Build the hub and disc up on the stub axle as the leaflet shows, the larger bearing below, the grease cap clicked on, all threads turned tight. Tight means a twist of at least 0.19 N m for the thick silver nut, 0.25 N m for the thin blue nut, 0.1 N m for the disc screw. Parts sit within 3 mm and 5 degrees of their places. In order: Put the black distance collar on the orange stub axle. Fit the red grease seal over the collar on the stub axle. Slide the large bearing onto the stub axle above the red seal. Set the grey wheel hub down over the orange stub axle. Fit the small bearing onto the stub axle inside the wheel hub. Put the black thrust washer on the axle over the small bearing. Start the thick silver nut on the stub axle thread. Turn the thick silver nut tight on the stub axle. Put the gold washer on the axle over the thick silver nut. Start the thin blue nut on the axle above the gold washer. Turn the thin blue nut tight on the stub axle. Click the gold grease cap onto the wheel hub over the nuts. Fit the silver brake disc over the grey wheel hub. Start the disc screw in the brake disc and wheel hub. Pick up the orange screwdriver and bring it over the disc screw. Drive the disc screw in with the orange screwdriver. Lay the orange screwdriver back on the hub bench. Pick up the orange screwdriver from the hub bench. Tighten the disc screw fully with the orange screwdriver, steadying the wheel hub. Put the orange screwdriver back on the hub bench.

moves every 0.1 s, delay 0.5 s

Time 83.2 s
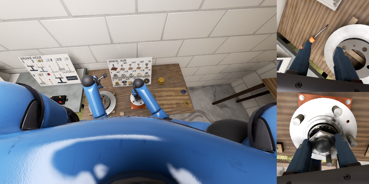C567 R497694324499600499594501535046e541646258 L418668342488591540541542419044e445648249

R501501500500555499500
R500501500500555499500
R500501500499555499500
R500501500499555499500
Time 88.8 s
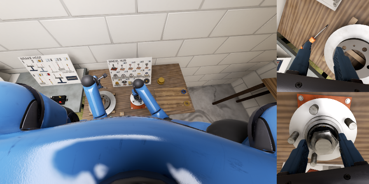C567 R498694323500600500414500448059e541647257 L418668342488591540541542419044e445648249

R500500500500443500500
R500500500500443500500
R500500500500444500500
R500499500500444500500
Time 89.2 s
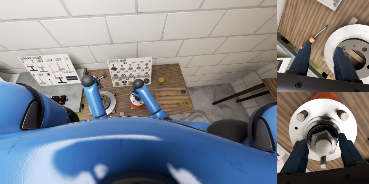C567 R498694324500600500484500401059e541647257 L418668342488591540541542419044e445648249

R500499499500447500478
R500500499500467500500
R500500500500489500500
hold
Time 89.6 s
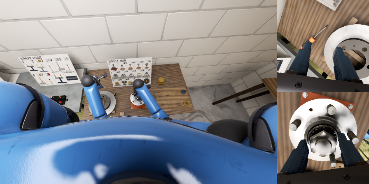C567 R498694324500600500566500425059e541647258 L418668342488591540541542419044e445648249

R500500500500500500500
hold
hold
hold
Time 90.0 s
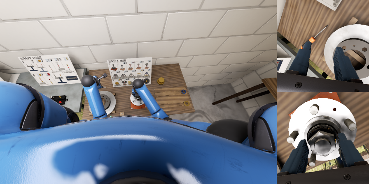C567 R498694323500600500597500476059e541647258 L418668342488591540541542419044e445648249

R501500500500504500500
R501500500500524500500
R501500500500546500500
R500500500500555500500
R500500500500557500500
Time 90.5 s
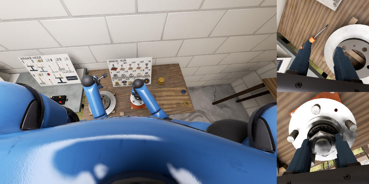C567 R498694324500600500597500476046e541647258 L418668342488591540541542419044e445648249

R500500500500557500500
R500500500500557500500
R500500500500557499500
R500500501500557499500
